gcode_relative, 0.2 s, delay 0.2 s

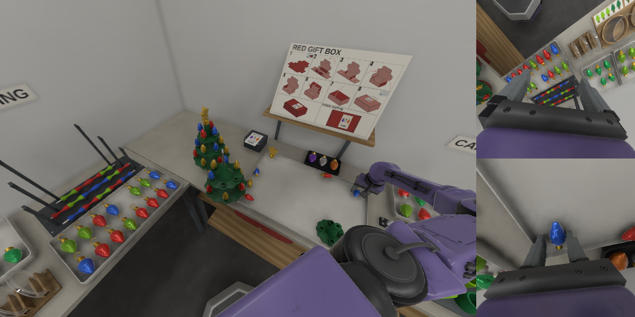R 222 -773 24, 11 -21 -97, 90 43 0, 40. L 475 401 424, 0 0 -100, 21 98 -1, 94. Base. Head -28 46. Camera 121 -37 710, 61 -33 -72, -47 -88 0

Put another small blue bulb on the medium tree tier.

T1 G91 G1 X0.0 Y0.0 Z0.0 A0.0 B0.0 C0.0 S30.5
